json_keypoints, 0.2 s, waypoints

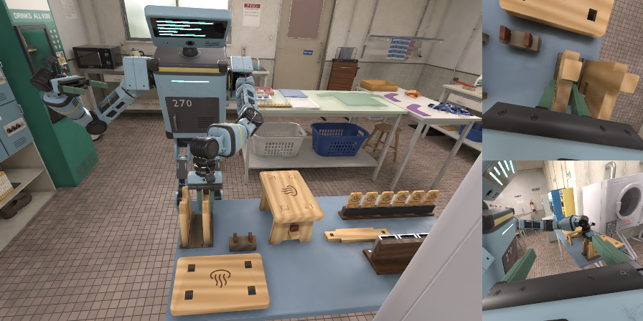R 332 -346 431, 28 96 -7, 96 -28 5, 110. L 664 80 120, 26 0 -97, 0 -100 0, 27. Base. Camera 1284 122 676, -85 10 -51, 9 100 4
{"right": {"points": [298.4, -460.7, 438.9, 269.4, -327.8, 427.8, 394.2, -363.6, 434.3]}, "left": {"points": [633.5, 80.3, 235.7, 664.6, 56.2, 119.9, 664.4, 103.6, 119.7]}, "base": [0.0, 0.0, 0.000]}

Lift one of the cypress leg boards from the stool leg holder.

{"right": {"points": [298.3, -460.3, 439.4, 269.6, -327.4, 428.0, 394.4, -363.5, 434.2]}, "left": {"points": [633.1, 79.7, 260.4, 664.5, 69.5, 144.6, 664.5, 89.5, 144.5]}, "base": [-0.1, -0.3, 0.000]}
